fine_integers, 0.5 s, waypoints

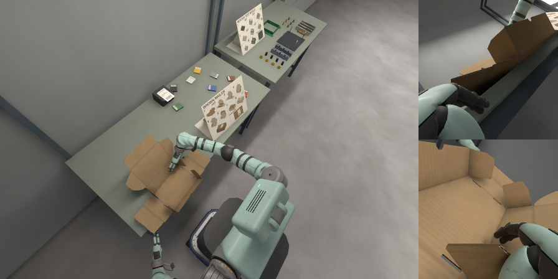R 551 -111 812, -13 0 -99, -3 100 0, 81, tips 13 -24 95, 18 102 96, 4 104 97. L 360 279 722, 60 -48 -64, -50 40 -77, 80, tips 13 7 104, 18 -85 106, 4 -86 105. Base. Camera 203 233 2045, 22 -44 -87, -78 -61 11
55136,-11052,81234,514,-30116,36,8060,1255,-2399,9533,1769,10163,9614,375,10380,9670,35980,27904,72170,-11154,22983,-10737,8015,1281,725,10423,1763,-8529,10552,354,-8571,10532,0,0,0

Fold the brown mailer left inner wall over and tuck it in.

52323,-10990,79311,542,-31517,-9,8060,1250,-2488,9437,1764,10389,9527,375,10396,9683,35963,27886,72232,-11144,22984,-10739,8025,1281,743,10461,1768,-8491,10511,348,-8549,10534,-1,4,2
